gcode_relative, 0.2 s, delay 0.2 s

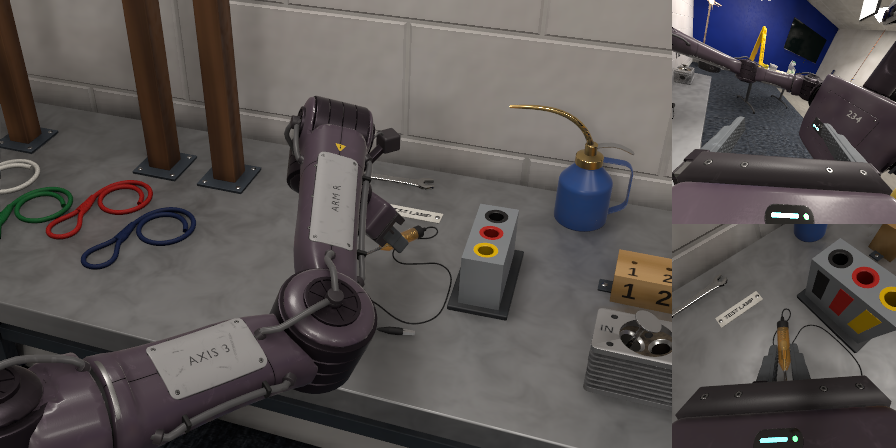R 716 -344 48, 50 -33 -80, -55 -83 0, 17. L 363 64 274, -48 -87 -11, -85 43 29, 110. Camera -248 -631 782, 76 29 -58, 35 -94 -2

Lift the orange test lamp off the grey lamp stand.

T1 G91 G1 X-34.5 Y28.4 Z-2.1 A0.0 B0.0 C4.5 S0.9
